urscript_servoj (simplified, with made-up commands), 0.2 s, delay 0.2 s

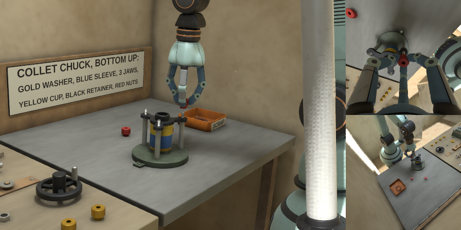R joints -11 -9 123 -2 55 -167, 311 61 153, 0 0 -100, -100 2 0, 19, tips 0 -17 146, 15 9 146, -15 9 147. Torso joints 192. Base. Camera -313 936 434, 57 -77 -29, -79 -61 6
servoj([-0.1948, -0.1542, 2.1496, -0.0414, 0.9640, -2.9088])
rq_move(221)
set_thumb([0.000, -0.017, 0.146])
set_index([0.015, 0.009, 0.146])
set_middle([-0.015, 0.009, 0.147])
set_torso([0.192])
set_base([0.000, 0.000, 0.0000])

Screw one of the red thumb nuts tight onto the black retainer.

servoj([-0.1960, -0.1458, 2.1563, -0.0403, 0.9543, -2.9091])
rq_move(247)
set_thumb([0.000, -0.007, 0.142])
set_index([0.001, 0.001, 0.139])
set_middle([-0.002, 0.001, 0.139])
